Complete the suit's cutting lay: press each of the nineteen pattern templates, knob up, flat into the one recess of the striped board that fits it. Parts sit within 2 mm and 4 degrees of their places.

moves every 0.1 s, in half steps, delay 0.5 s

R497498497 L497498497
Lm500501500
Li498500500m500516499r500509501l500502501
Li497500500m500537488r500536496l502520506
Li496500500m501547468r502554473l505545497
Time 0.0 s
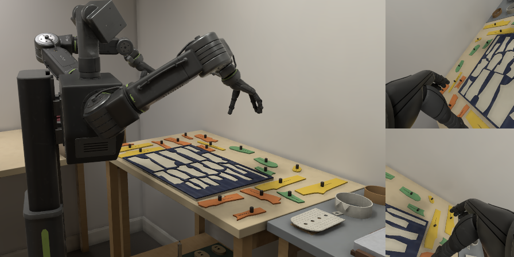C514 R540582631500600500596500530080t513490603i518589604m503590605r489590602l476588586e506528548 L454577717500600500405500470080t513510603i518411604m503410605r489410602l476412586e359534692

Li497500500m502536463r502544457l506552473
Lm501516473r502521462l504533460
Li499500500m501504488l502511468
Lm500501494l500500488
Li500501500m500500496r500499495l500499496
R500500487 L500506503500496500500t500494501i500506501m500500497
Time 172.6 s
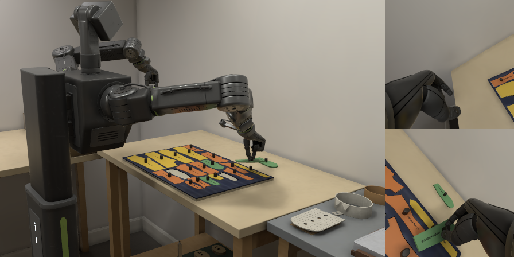C514 R550630654500600499566501575002t512529604i513551606m505537560r492534554l482533549e524557569 L453581743500600500438500422015t512480604i512441606m506463563r492466555l482467550e363548735

R466500484501418502500
R466500484501418502500
R466500484501418502500
R466498484501418502500
R466498484501418502500e506520529
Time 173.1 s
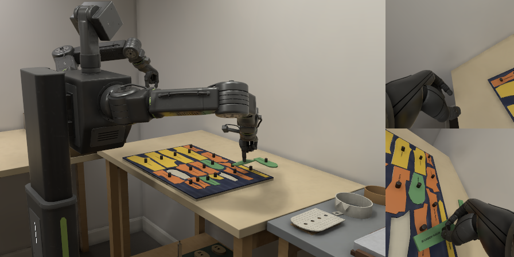C514 R543630650500600500510500600002t512529604i513551606m505537560r492534554l482533549e523560560 L453580743500600500438500422015t512480604i512441606m506463563r492466555l482467550e363548735

R466500484501418502500e507512536
R466504484500418500500e509502545
R467510486498422501500e508502550
R471520487498432501500
R477530491498448501500
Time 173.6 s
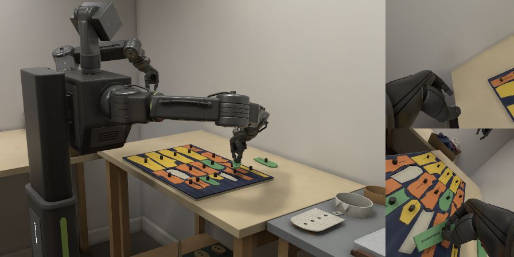C514 R536630647501600500449500586002t512529604i513551606m505537560r492534554l482533549e523568561 L453580743500600500438500422015t512480604i512441606m506463563r492466555l482467550e363548735

R486536493498468501500
R493532495
R497524497
R499514498
R499508498
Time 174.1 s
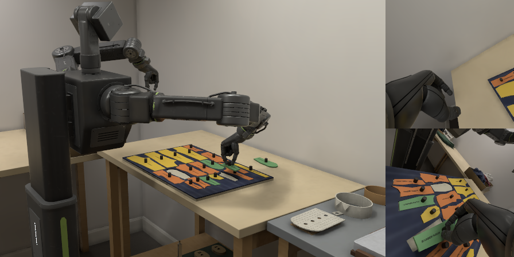C514 R530632644500600501412500548002t512529604i513551606m505537560r492534554l482533549e525569569 L453581743500600500438500422015t512480604i512441606m506463563r492466555l482467550e363548735

hold
hold
hold
R497500497504500505500
R497500497508500509500
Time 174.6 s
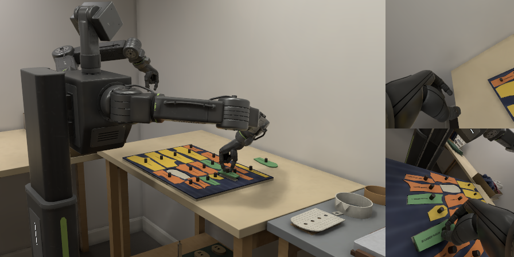C514 R528639643499600500406499535002t512529604i513551606m505537560r492534554l482533549e525573573 L453580743500600500438500422015t512480604i512441606m506463563r492466555l482467550e363548735

R499502498508500509500
R499502498
R499506498
R499508498
R499510498
R499508498
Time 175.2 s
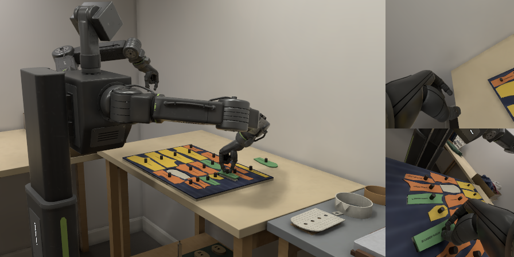C514 R528639643498600501406498535002t512529604i513551606m505537560r492534554l482533549e525574572 L453581743500600500438500422015t512480604i512441606m506463563r492466555l482467550e363548735

R499506498
hold
hold
Rt500502500i500498499
R499498498t500501500i500499500
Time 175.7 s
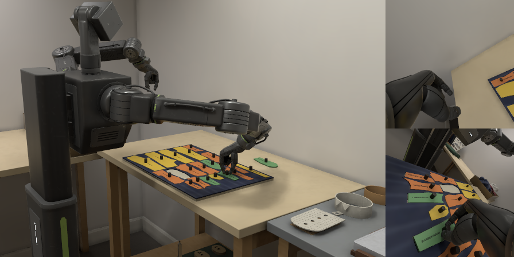C514 R528641644495600504406494535002t512529604i513551606m505537560r492534554l482533549e525576573 L453580743500600500438500422015t512480604i512441606m506463563r492466555l482467550e363548735

Rt500499500i500501500
R500496497t500499500i500501500
R500484497t500498500i500502500
R500472500500502500500t500497500i499503500
R506460508500514500500t500494500i499506500e503478500
R517456517497530500500t501493500i500507500m500500501r500500501l500500501
R530466533496552501500
R541480544496568501500m500500502
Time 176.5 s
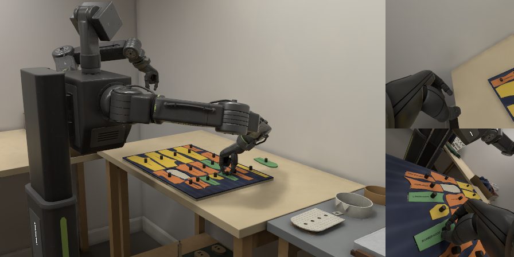C514 R528641644495600504407494535003t512528605i513552606m505537560r492534554l482533549e525576573 L453581743500600500438500422015t512480604i512441606m506463563r492466555l482467550e363548735

R546490550496578501500t500498500e501492504
R549496550497580500500e502488509
R549498550497582500500e501482507
R548498551499582498500
R549498553499582498500
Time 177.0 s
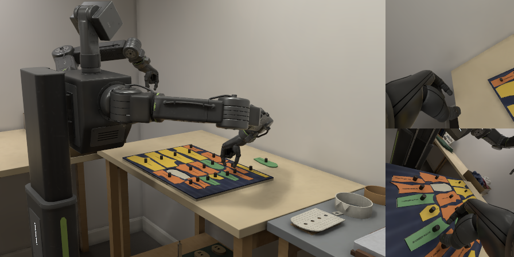C514 R531634647495600503413495550014t513521605i513559606m505537561r492534555l482533549e525572572 L453580743500600500438500422015t512480604i512441606m506463563r492466555l482467550e363548735

R549496553499582498500
R549498553499582498500e500460544
R549498553497582497500
R551498552497582497500e492446569
R551496552497582497500e490460579
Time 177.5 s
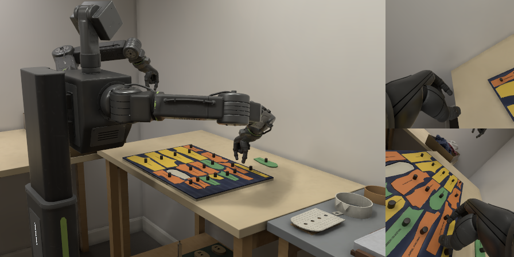C514 R542633658496600502458497591016t513519605i513560606m505537562r492534555l482533550e525569573 L453581743500600500438500422015t512480604i512441606m506463563r492466555l482467550e363548735

R549496553499582496500e485472580
R549496553499582496500e485494585
R550496554499582496500e483518579
R549498553499580496500e479536582
R544502547499574496500e476544587
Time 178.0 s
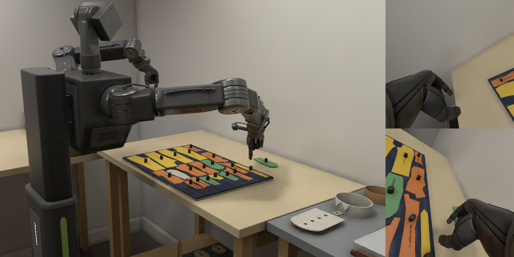C514 R553633670497600501519500598016t513519605i513560606m505537562r492534555l482533550e525560583 L453580743500600500438500421015t512480604i512441606m506463563r492466555l482467550e363548735

R538508539499564496500e468538584
R524516526499544496500e473538564
R514520514500526497500e480534545
R505516503500512497500e489528522
R502508499e494512508
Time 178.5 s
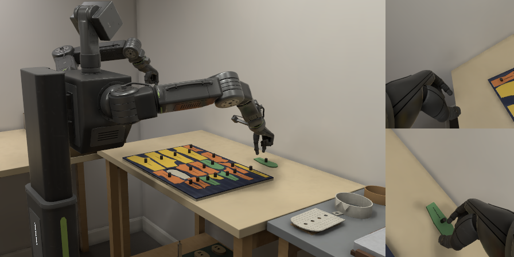C514 R564633682498600500573501569016t513519605i513560606m505537562r492534555l482533550e522560601 L453580743500600500438500422015t512480604i512441606m506463563r492466555l482467550e363548735

hold
hold
hold
R499516498t500504500i500495500
R500532497t500506500i500493500e496540508
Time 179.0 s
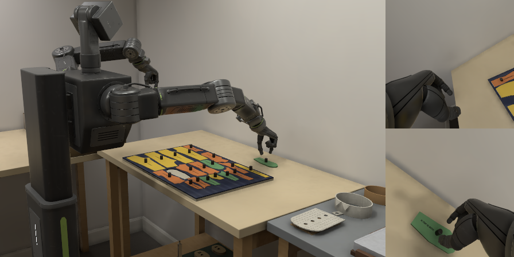C514 R570636688499600500591501542016t513519605i513560606m505537562r492534555l482533550e517567613 L453581743500600500438500422015t512480604i512441606m506463563r492466555l482467550e363548735

R500540497t500506500i500493500
R502534496t500505500i501492500
R499520496t500505500i501492500
Rt500505500i501492500
Rt500505500i501493499
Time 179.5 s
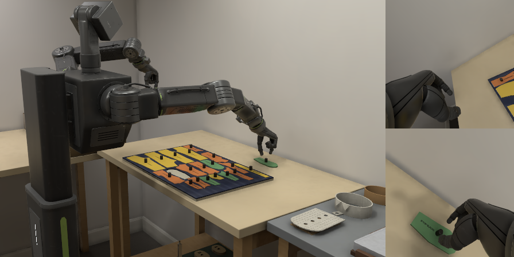C514 R570637688500600500591500542015t513520605i513559606m505537562r492534555l482533550e517568613 L453581743500600500438500422015t512480604i512441606m506463563r492466555l482467550e363548735

Rt500502499i500495498m500500499
Ri500496498r500500499l500500499
Rm500500498
hold
R497498497
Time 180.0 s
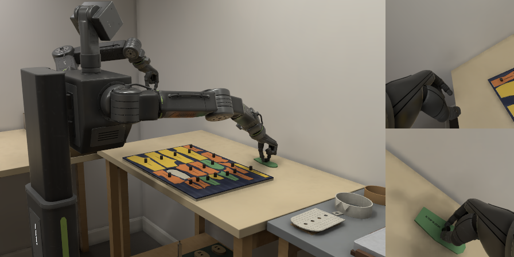C514 R570643688500600500591500542003t513527605i514549607m505537562r492534555l482533550e516574614 L453581743500600500438500422015t512480604i512441606m506463563r492466555l482467550e363548735

R499484498
R497468497
R488448492502490499500
R476436486500476500500
R455442477500454500500
R439456470500436500500e529458419
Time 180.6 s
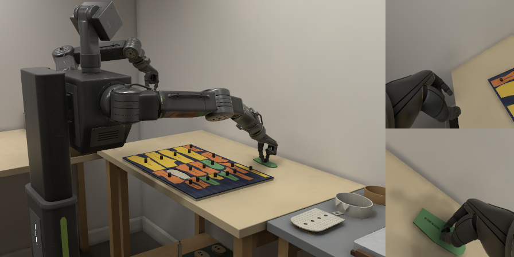C514 R570643688500600500591500542003t512525605i514545606m505537561r492534554l482533549e516574614 L453581743500600500438500422015t512480604i512441606m506463563r492466555l482467550e363548735

R428474466501424502500e525472414
R424486464501420502500e520488421
R421494464500418503500e514500426
R421498464500416503500
R422498466501416502500
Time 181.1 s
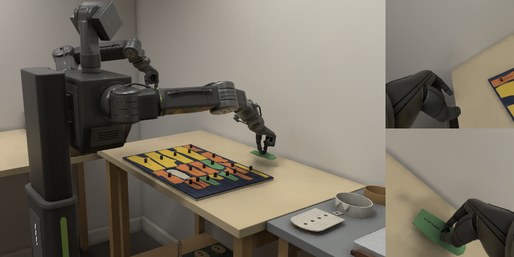C514 R567634687501600500585499553004t512524605i514545606m505537560r492534554l482533549e520566606 L453581743500600500438500422015t512480604i512441606m506463563r492466555l482467550e363548735

R422498466501416502500
R422498466501418502500
R422498466501418502500
R424500464500416503500e499532477
R421500464500416503500e500526490
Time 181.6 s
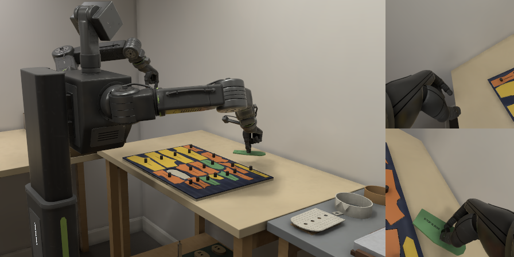C514 R552630680501600500546500589004t512524605i514545606m505537560r492534554l482533549e524563589 L453581743500600500438500422015t512480604i512441606m506463563r492466555l482467550e363548735

R422500466500416503500
R421498467500416500500
R422498466500416500500
R422498466498418501500e498514520
R422500466500418503500e499506527
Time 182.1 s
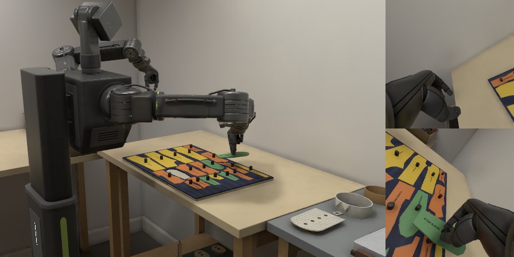C514 R535630673501600500484500599004t512524605i514545606m505537560r492534554l482533549e525570579 L453580743500600500438500422015t512480604i512441606m506463563r492466555l482467550e363548735

R421500467500418503500
R419500465498416501500e498496533
R421500467498416501500e498476548
R422500466498416501500e498454554
R422500466498418501500e494444559 Le503500500
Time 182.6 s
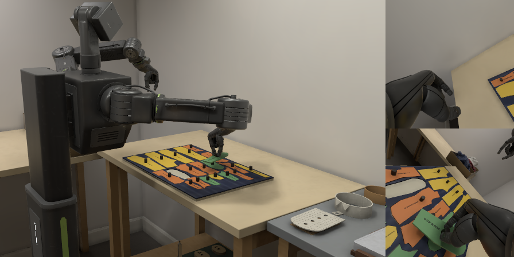C514 R517630665501600501424501565004t512524605i514545606m505537560r492534554l482533549e525574579 L453580743500600500438500422015t512480604i512441606m506463563r492466555l482467550e363548735

R422502466498418501500e488438567
R425506466498420501500e483442571
R436518470498430501500e481456568
R451530476500446500500e483480555
R469536484500468500500
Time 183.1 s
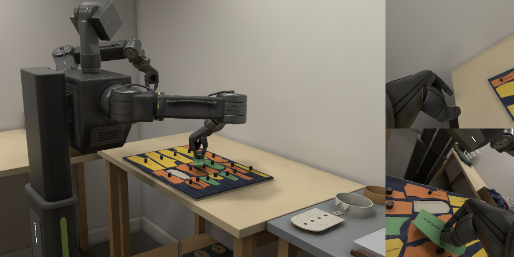C514 R500631658501600501400501508004t512524605i514545606m505537560r492534554l482533549e525570587 L453581743500600500438500422015t512480604i512441606m506463563r492466555l482467550e363548735

R485534491
R495524494
R499514496
R500506497500500500500
R499502498
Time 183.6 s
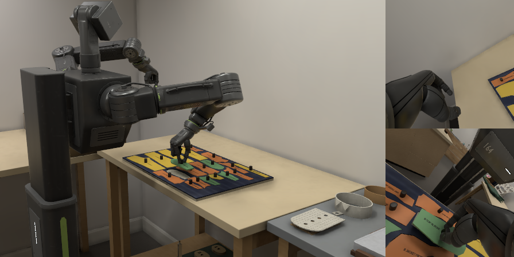C514 R485633652500600501410500457004t512524605i514545606m505537560r492534554l482533549e522559600 L453580743500600500438500422015t512480604i512441606m506463563r492466555l482467550e363548735

hold
hold
hold
R498500494499502496500
R495500494498504494500
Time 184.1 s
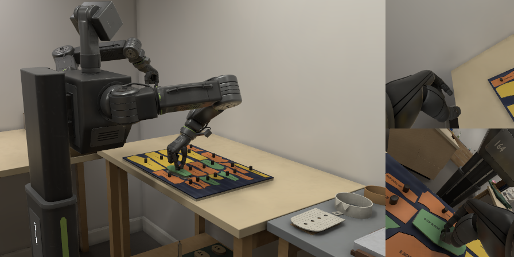C514 R483639651500600501415500448004t512524605i514545606m505537560r492534554l482533549e521562603 L453581743500600500438500422015t512480604i512441606m506463563r492466555l482467550e363548735

R495502494
hold
R499502496
R500502497
R500506497
R500508497
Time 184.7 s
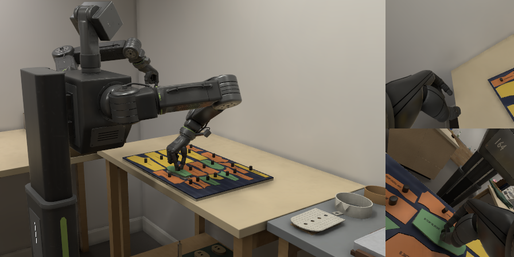C514 R483639650502600500414502449004t512524605i514545606m505537560r492534554l482533549e521561603 L453581743500600500438500422015t512480604i512441606m506463563r492466555l482467550e363548735

R499510498
R499508498
hold
R500502497
hold
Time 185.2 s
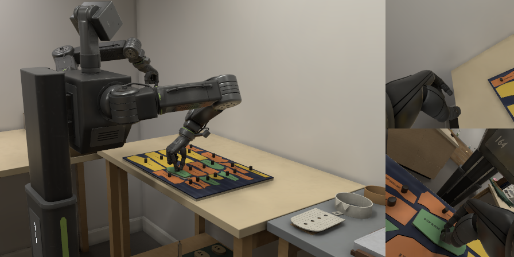C514 R482640650503600499414502450004t512524605i514545606m505537560r492534554l482533549e521562603 L453581743500600500438500422015t512480604i512441606m506463563r492466555l482467550e363548735

hold
Rt500503500
R500498497t500499500i500501500
hold
R499496498t500498500i499502501
R499488498t500498500i499503501
R500474497t500497500i499504501
R499450496t500493499i499512499m500500501r500500501e499466493
R499428496t500493499i499513499l500500501e498452488
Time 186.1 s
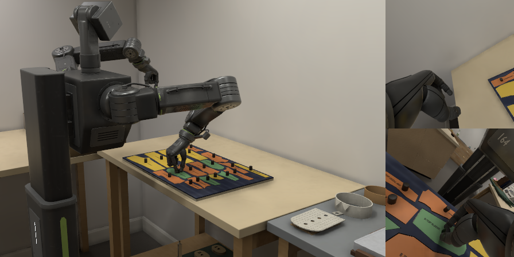C514 R482642650503600499414502449004t512524605i514545606m505537560r492534554l482533549e521563604 L453581743500600500438500422015t512480604i512441606m506463563r492466555l482467550e363548735

R499406498501500502500t501497500i500510499e493430488
R500392497501500504500t501501500m500500501e490426482
R500394497t500504500e491434479
R499406496e492450481
R500428497500500503500e493462488
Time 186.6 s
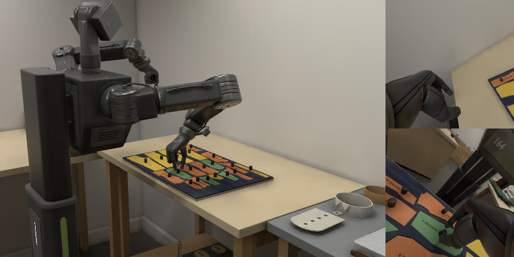C514 R482639650503600499414502450009t512521605i513548607m505537560r492534554l482533549e521560603 L453581743500600500438500422015t512480604i512441606m506463563r492466555l482467550e363548735

R499450498l501500500e492470494
R499474498e494482499
Re497492500
hold
hold
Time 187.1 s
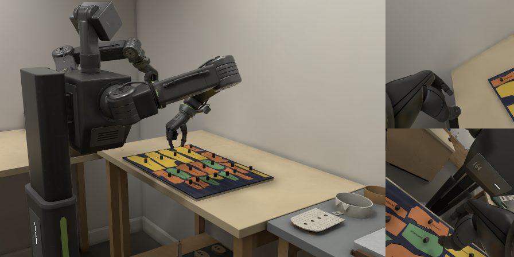C514 R482616650501600500414501450017t513519605i513559606m505537562r492534555l482533550e519546598 L453580743500600500438500422015t512480604i512441606m506463563r492466555l482467550e363548735

hold
hold
hold
hold
R500498497
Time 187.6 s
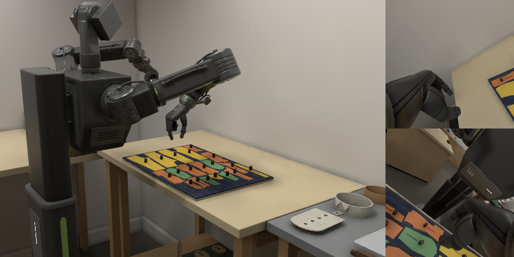C514 R482609650500600500414500450016t512519605i513559606m505537562r492534555l482533550e518541597 L453581743500600500438500422015t512480604i512441606m506463563r492466555l482467550e363548735

hold
hold
hold
hold
hold
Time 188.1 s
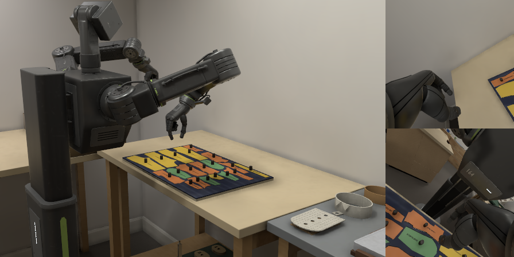C514 R482609650500600500414500450016t512519605i513559606m505537562r492534555l482533550e518541597 L453581743500600500438500422015t512480604i512441606m506463563r492466555l482467550e363548735

hold
hold
hold
hold
hold
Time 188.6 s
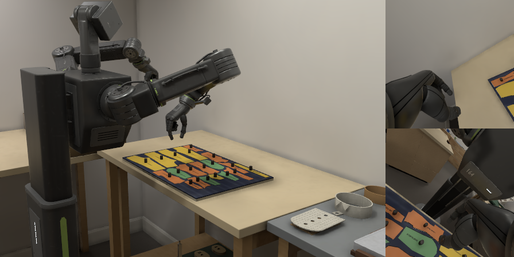C514 R482609650500600500414500450016t512519605i513559606m505537562r492534555l482533550e518541597 L453581743500600500438500422015t512480604i512441606m506463563r492466555l482467550e363548735

done
